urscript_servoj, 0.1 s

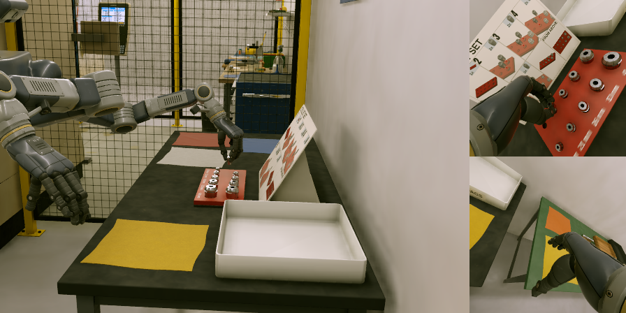R joints -19 106 69 122 -77 -98 -85, 360 -393 213, 0 0 -100, 96 -28 0, 96, tips 15 -12 123, 21 106 124, 4 106 125, -13 107 122, -28 104 102. L joints 53 74 -57 55 78 -74 -34, 622 407 97, 0 0 -100, -90 44 0, 6, tips 15 -35 124, 24 -57 126, 6 -53 125, -10 -43 56, -22 -42 51. Torso joints 536. Base. Camera 721 -1202 554, -5 96 -27, 100 6 2
servoj([-0.3326, 1.8447, 1.1970, 2.1208, -1.3442, -1.7072, -1.4879]) # right
rq_move(0) # right
set_thumb([0.015, -0.012, 0.123]) # right
set_index([0.021, 0.106, 0.124]) # right
set_middle([0.004, 0.106, 0.125]) # right
set_ring([-0.013, 0.107, 0.122]) # right
set_little([-0.028, 0.104, 0.102]) # right
servoj([0.9255, 1.2952, -0.9964, 0.9549, 1.3535, -1.2996, -0.5923]) # left
rq_move(240) # left
set_thumb([0.015, -0.035, 0.124]) # left
set_index([0.024, -0.057, 0.126]) # left
set_middle([0.006, -0.053, 0.125]) # left
set_ring([-0.010, -0.043, 0.056]) # left
set_little([-0.022, -0.042, 0.051]) # left
set_torso([0.536])
set_base([0.000, 0.000, 0.0000])

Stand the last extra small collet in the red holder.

servoj([0.8860, 1.3401, -0.9562, 0.7689, 1.3802, -1.3036, -0.7308]) # left
rq_move(255) # left
set_thumb([0.017, -0.048, 0.120]) # left
set_index([0.022, -0.047, 0.123]) # left
set_middle([0.006, -0.049, 0.123]) # left
set_ring([-0.011, -0.042, 0.056]) # left
